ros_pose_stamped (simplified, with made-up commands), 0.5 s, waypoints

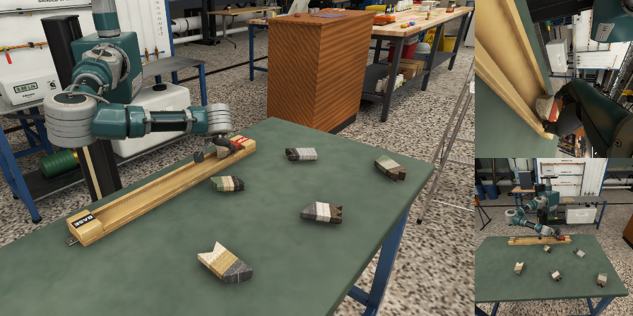R 422 -232 47, 48 49 -73, -72 70 0, 30, tips 15 15 124, 15 75 125, 6 45 63, -10 42 56, -22 42 51. Base. Camera 454 -1128 504, 1 87 -49, 100 -2 -3
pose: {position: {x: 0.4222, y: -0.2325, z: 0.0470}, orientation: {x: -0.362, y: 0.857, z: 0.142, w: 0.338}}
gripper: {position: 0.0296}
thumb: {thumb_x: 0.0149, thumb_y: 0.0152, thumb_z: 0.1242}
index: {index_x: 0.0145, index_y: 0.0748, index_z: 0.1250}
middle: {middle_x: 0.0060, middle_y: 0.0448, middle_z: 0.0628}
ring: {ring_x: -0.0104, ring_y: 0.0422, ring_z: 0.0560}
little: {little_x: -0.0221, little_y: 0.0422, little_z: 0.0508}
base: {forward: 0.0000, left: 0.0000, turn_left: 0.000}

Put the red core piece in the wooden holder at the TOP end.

pose: {position: {x: 0.4265, y: -0.2273, z: 0.0383}, orientation: {x: -0.362, y: 0.857, z: 0.140, w: 0.339}}
gripper: {position: 0.0144}
thumb: {thumb_x: 0.0162, thumb_y: 0.0304, thumb_z: 0.1223}
index: {index_x: 0.0170, index_y: 0.0606, index_z: 0.1222}
middle: {middle_x: 0.0060, middle_y: 0.0443, middle_z: 0.0631}
ring: {ring_x: -0.0106, ring_y: 0.0424, ring_z: 0.0558}
little: {little_x: -0.0213, little_y: 0.0412, little_z: 0.0516}
base: {forward: 0.0009, left: 0.0005, turn_left: 0.000}
